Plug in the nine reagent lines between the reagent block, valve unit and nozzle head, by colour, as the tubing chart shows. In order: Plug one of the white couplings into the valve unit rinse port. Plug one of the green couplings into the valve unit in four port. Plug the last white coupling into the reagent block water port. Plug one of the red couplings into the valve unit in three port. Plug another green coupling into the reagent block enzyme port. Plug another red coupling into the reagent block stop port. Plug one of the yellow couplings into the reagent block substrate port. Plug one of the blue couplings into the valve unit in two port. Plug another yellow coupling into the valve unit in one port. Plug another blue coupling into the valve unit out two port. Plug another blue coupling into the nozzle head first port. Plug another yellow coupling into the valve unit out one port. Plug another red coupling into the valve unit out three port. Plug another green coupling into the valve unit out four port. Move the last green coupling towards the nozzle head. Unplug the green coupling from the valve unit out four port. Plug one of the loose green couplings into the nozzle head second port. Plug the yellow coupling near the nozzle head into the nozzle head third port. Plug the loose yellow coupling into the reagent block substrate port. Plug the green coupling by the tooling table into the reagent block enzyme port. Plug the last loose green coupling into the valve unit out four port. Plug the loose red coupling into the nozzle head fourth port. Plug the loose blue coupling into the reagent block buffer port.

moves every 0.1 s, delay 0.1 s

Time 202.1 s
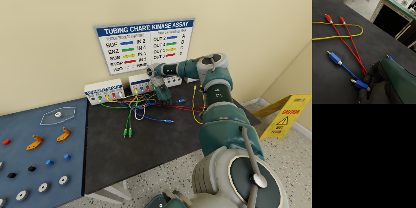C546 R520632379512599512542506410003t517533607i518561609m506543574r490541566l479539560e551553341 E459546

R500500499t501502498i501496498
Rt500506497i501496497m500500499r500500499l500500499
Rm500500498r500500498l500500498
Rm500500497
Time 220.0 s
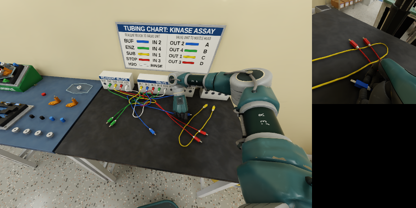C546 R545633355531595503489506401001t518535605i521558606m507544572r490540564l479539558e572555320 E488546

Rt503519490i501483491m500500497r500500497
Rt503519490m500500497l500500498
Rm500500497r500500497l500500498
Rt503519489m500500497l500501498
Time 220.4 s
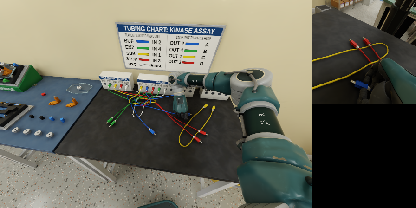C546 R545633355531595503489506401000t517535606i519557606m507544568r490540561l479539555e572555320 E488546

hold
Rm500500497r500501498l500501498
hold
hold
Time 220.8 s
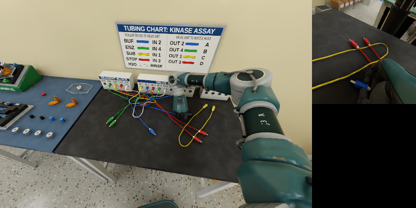C546 R545633355531595503489506401000t517535606i519558606m507544564r490541558l479540552e572555320 E488546

R499494499m500501499r500501499l500501499
R500486498
R505474497501494499500t503517489i504484490m500501499r499501499l500501499
R511466494500486498500t502513493i502488493m500501498r499501498l500501499
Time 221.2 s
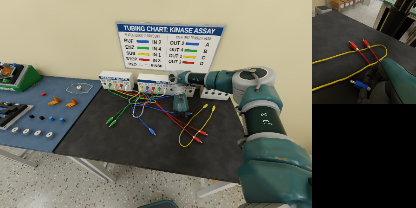C546 R546628355531595504493507400001t518535606i519557607m507545563r490542557l478541551e574552319 E488546

R520464491500474497500t501508496i501492496
R529467489501464496500i499493496r500501499
R533473487501459496500t502508495
R534480487501458496500m500500501e532480476
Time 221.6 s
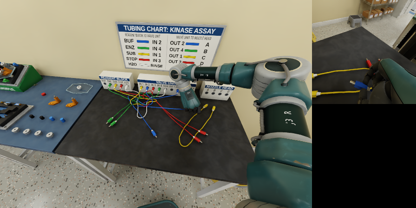C546 R557614352529593520540507409002t518534606i519557607m507546561r490543555l478542550e585542313 E488546

R534488488502458496500
R534494488503458496500t501510495i501492496
R533501488504459496500t501509495i501493496
R531507491504461497500t501509496
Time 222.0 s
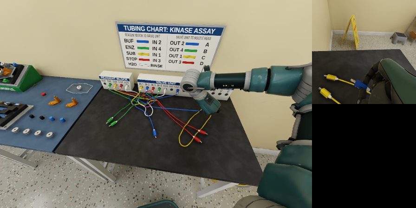C546 R571611348515591539586507449002t519534606i519557607m507546562r490543555l478542550e602539298 E488546

R524512506503469498500t501511494i502491495e533519464
R517515523502478499500t500513493i502489494e516521482
R509516538502488499500t500515492i503488493e500515503
R503515544t500517490i503486491
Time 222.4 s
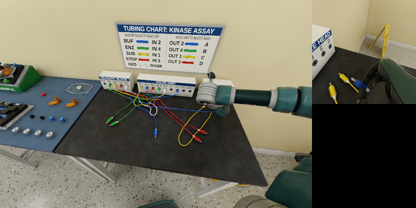C546 R579617357502589545598507482002t520534606i519557606m507546562r490543555l478542550e610547290 E488546

R500513542t501519489i504485490
R499511536t501520488i504484489
R499508528t501521488i504482489
R499506521
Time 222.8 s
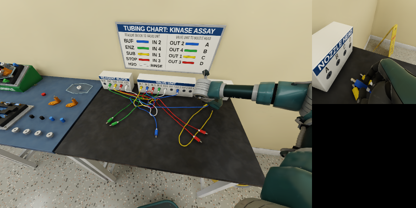C546 R579623372502589545598506482001t519535606i519557607m507546562r490543555l478542550e603547299 E488546

R499503513
R499501507i505481487
hold
R500499500500500500500t501516490i503484489
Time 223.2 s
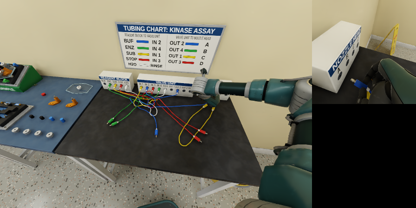C546 R579624376502589545598507482001t519536606i518557608m507546562r490543555l478542550e601548301 E488546

Rt501512494i503488493m500500499r500501499
Rt500508496i502491494
hold
Rm500500501r500500501
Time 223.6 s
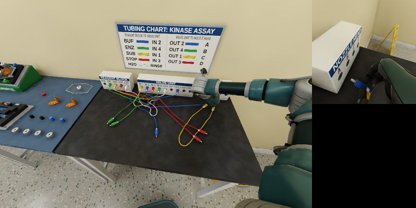C546 R579624376502589545598507482001t518535606i519557608m507546561r490544555l478542550e601548301 E488546

hold
R499499500499500500500
R500498503496498501500
R502497507492497502500
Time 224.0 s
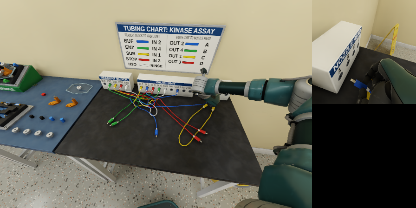C546 R579624377501590543598507483001t518535606i519557608m507546563r490543556l478542550e600548301 E488546

R503496510490496502500
R502496510490496501500
R502496507492497501500t500511495i502489493
R502497505495498501500t501513493i503487491
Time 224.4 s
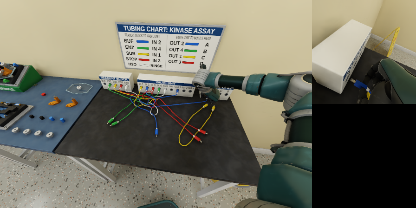C546 R580623380497595530599507487002t518535606i519557607m507546563r490543556l478542550e598547304 E488546

R501498503497499500500t501515492i503485490
R500499502t501517490i504484488
R499497501t501517491i504484489
R498495500t501513493i503487491
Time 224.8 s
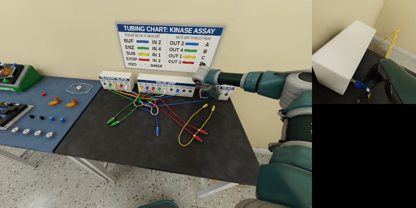C546 R580622382497596527599507487001t518535606i518557607m507546563r490543556l478542550e596546305 E488546

Rt501515492i503485490
R499498500t501513493i503487491
R500500501t501516492i503485490
R501501501t502518490i504483488
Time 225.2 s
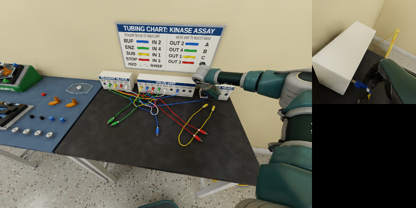C546 R580622382497596527599507487002t518535607i519557607m507546563r490543556l478542550e596546305 E488546

Rt502520488i504482486
R500500500i504481486
hold
hold
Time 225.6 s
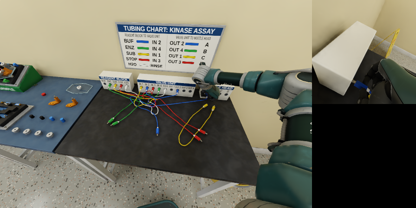C546 R580622383497596527599507487002t518535607i519557607m507546563r490543556l478542550e596547306 E488546

hold
hold
hold
R500499501499501500500
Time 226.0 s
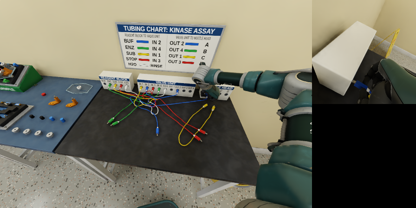C546 R580622383497596527599507487002t518535607i519557607m507546563r490543556l478542550e596547306 E488546

R500499502498503501500
R500498504497505501500
R500498506497505500500
R500498509498505500500
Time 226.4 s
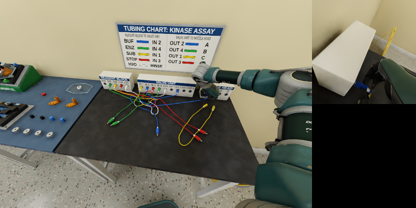C546 R581622384497597523598507481002t517535607i519557607m507546563r490543556l478542550e593547308 E488546

R500498509500504500500
R500499510501503500500
R501499510501503500500
R500499509500502500500t506520487i504481487
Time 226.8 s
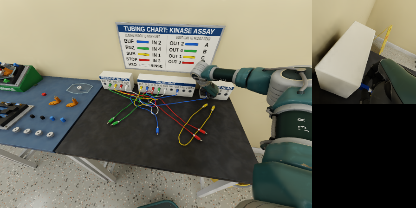C546 R581621386499597523597507476001t513535606i519558608m507546563r490543556l478542550e590548311 E488546

R499498508
R498499505
hold
hold
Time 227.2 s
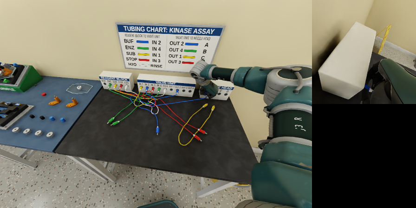C546 R581621387499597523596507475001t512536606i518558608m507546563r490543556l478542550e589548312 E488546

R498499502t504511495i502489494
R497499500t500499500i500499500
Ri500501500
Rt500498500i500501500
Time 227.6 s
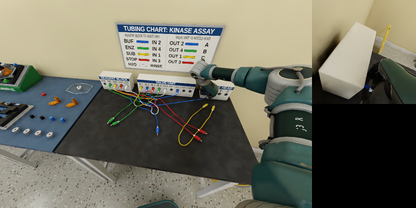C546 R580621387499597523597507475002t512535606i518559609m507546563r490543556l478542550e589547311 E488546

Rt500497500i500502499
R498499498t500496500i500502499
Rt502496500i500505499m500499504r500498503l501498503
R499498497t503497501i499504500m500499506r500499503l500499503
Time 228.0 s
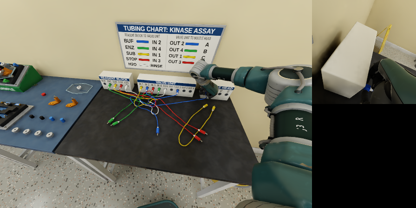C546 R580621386499597523597507475008t513531606i518563608m507545563r490543557l478542551e590547310 E488546

R499492495t504498501m500500506r500498506l500499504
R499485490500501500500i499500500m500500506r500499504l500499502
R496480481501503500500i500499500m499499505l501498504e509487491
R492480471501507500500t501500500m499499504r500500502e511487489
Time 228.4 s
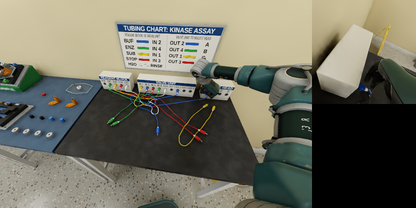C546 R579616382499597524596507473010t517530606i517565608m506544572r490541562l478540555e592544308 E488546

R484490459502519499500m500500502r500500502l501499503e507497494
R476504453503531498500m500500501r500500502e498503502
R474514463503536497500m500500501r500500502l500500502
R476518479502536497500
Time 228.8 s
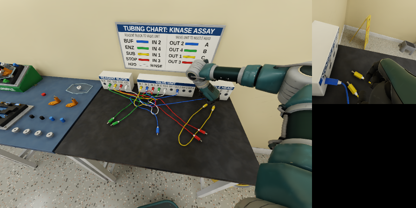C546 R572616366511596526580507440010t517530606i517565608m506544574r490541565l479539559e592543308 E488546

R482517494502530498500r500499501
R488513501501521498500r500499501
R494507502500511499500
hold
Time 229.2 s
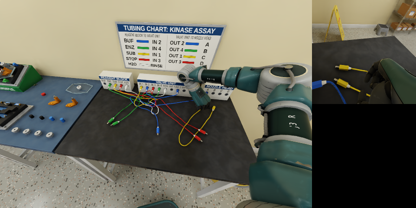C546 R567621365522595522557506418009t517530606i517565608m506544574r490540566l479539559e585548313 E488546

hold
hold
R507503504
R515508510
